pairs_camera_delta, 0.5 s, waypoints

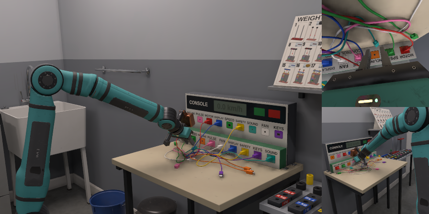R 144 176 1697, 52 55 65, -75 -9 66, 27. Camera 531, -4 -98 -18

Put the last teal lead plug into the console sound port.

position x=+7 y=-6 z=+16 rotation rx=+0.5 ry=-5.8 rz=-1.6
